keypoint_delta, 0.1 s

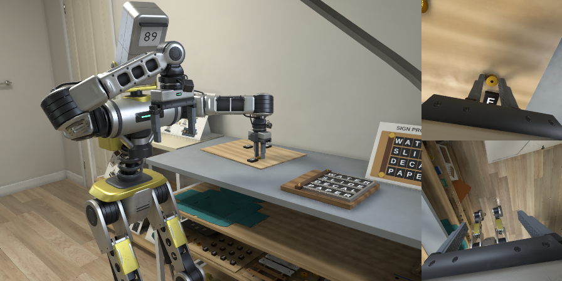R -103 212 947, 0 100 0, -70 0 -72, 110. L 217 495 1660, 0 100 0, 58 0 -81, 32. Base. Camera 519, -1 24 97, 100 4 0

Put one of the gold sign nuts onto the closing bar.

R500500500 L500500500491500513509500487 B500500500
